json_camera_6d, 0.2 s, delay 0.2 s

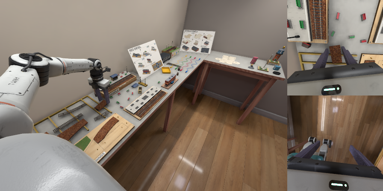R 385 159 87, 0 78 63, 80 38 -47, 128. L -267 33 793, 0 78 63, 89 28 -35, 57. Base. Head 37 39. Camera 554, 0 -78 -63
{"right": {"position": [0.385, 0.159, 0.087], "rotation": [0.605, -0.501, 0.619, 0.796, 0.380, -0.470], "gripper": 0.128}, "left": {"position": [-0.267, 0.033, 0.793], "rotation": [0.448, -0.562, 0.695, 0.894, 0.278, -0.351], "gripper": 0.057}, "base": [0.000, 0.000, 0.000], "head": [0.649, 0.680]}

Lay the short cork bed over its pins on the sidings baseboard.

{"right": {"position": [0.384, 0.159, 0.087], "rotation": [0.605, -0.501, 0.619, 0.796, 0.380, -0.470], "gripper": 0.128}, "left": {"position": [-0.267, 0.039, 0.798], "rotation": [0.454, -0.560, 0.693, 0.891, 0.284, -0.354], "gripper": 0.056}, "base": [0.000, 0.000, 0.000], "head": [0.648, 0.679]}
